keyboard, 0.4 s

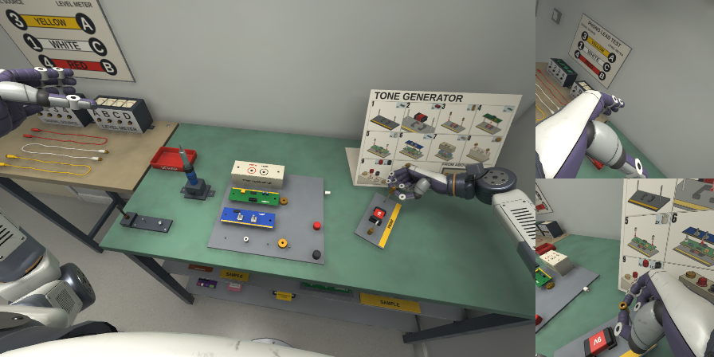R 362 533 400, -75 65 -15, -20 0 98, 1, tips 17 34 106, 18 57 108, 7 44 66, -10 41 59, -22 41 53. L -335 198 373, 67 33 67, 69 6 -72, 96, tips 15 12 123, 21 -106 124, 4 -106 125, -13 -107 122, -28 -104 102. Base. Camera 1446, 0 76 65, 100 0 0

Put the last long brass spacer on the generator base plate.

R> f31 x1
